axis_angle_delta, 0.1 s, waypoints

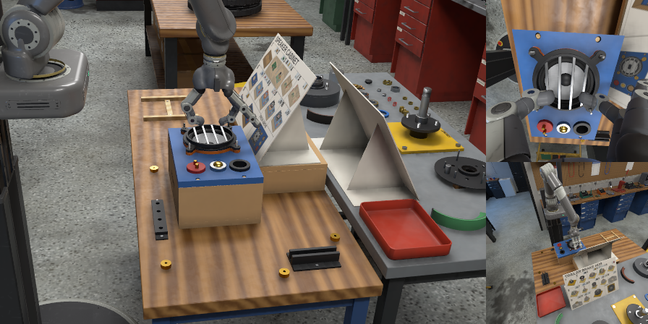R 491 108 1001, -2 0 -100, 100 2 -2, 40, tips 0 -33 158, 30 123 158, 0 30 161, -30 124 157. Base. Camera 293 -1406 1694, 17 87 -47, 99 -17 5

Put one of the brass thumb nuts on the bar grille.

position: -0.1 -0.7 0.0; rotation: 0.30 -0.16 -0.94 0.7; gripper: 3.7; thumb: 0.0 0.2 -0.1; index: 0.0 0.1 -0.1; middle: 0.0 -0.3 -0.2; ring: 0.0 0.0 0.0
base: 0.0 0.0 0.0
